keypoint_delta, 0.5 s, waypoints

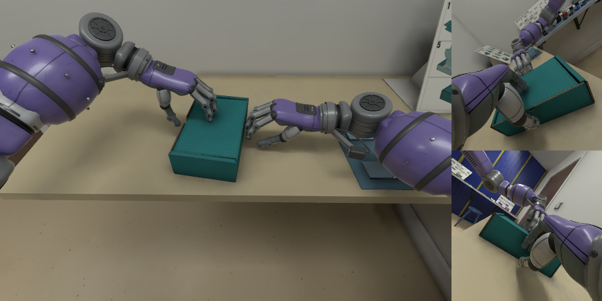R 71 347 362, -64 76 11, -75 -65 12, 20, tips 15 29 124, 21 64 126, 4 65 125, -12 65 121. L -76 317 395, 27 96 -1, -96 27 6, 65, tips 15 -7 124, 21 -87 125, 4 -87 125, -13 -87 122. Base. Head 0 47. Camera 1144, 0 73 68, 100 0 0

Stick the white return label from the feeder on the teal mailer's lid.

R513434493539521493521525496t500497500i500503500m500503500r500503500 L501466500502499500494502500t500500500i500500500m500500500r500500500 B500500500
